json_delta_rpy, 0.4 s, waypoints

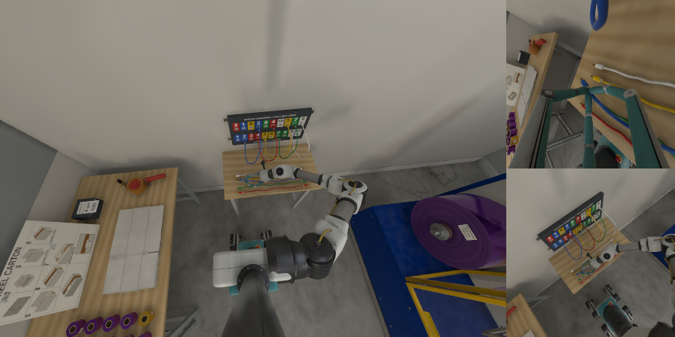R 494 0 66, 15 74 -66, -12 -65 -75, 3, tips 0 -10 200, 7 0 196, -6 -2 196. Base. Camera 46 -14 1138, 44 -4 -90, -9 -100 0

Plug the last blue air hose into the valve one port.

{"arm": {"position": {"x": 23.7, "y": 8.8, "z": 60.3}, "rotation": {"roll": 17.5, "pitch": -1.4, "yaw": -25.9}, "grip": 0.06, "thumb": {"thumb_x": 0.0, "thumb_y": 1.1, "thumb_z": -0.1}, "index": {"index_x": -18.3, "index_y": -6.6, "index_z": -8.5}, "middle": {"middle_x": 17.6, "middle_y": -4.8, "middle_z": -7.9}}, "base": {"forward": 0.1, "left": -0.1, "turn_left": 0.0}}
